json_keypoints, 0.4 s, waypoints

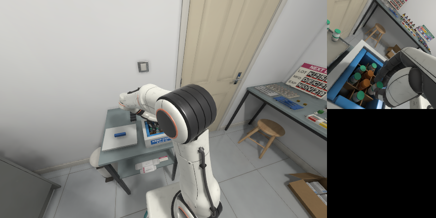R 505 50 118, -10 -5 -99, -2 -100 5, 11, tips 21 49 176, 34 82 178, 9 81 177, -15 61 80, -31 60 72. Base. Camera 23 135 709, 73 -20 -65, -26 -97 0
{"arm": {"points": [517.0, 56.0, 236.9, 505.7, 65.3, 116.8, 505.0, 34.4, 118.5], "thumb": [21.0, 49.4, 176.1], "index": [33.8, 81.8, 178.0], "middle": [8.9, 81.5, 177.4], "ring": [-14.7, 61.1, 79.5], "little": [-31.2, 59.7, 72.3]}, "base": [0.0, 0.0, 0.000]}

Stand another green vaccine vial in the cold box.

{"arm": {"points": [516.8, 55.8, 212.1, 505.7, 59.8, 92.3, 505.3, 39.9, 93.3], "thumb": [22.8, 59.0, 173.3], "index": [32.7, 76.6, 176.2], "middle": [8.7, 78.6, 176.2], "ring": [-14.2, 60.9, 79.9], "little": [-30.2, 59.0, 72.7]}, "base": [0.0, 0.1, 0.000]}
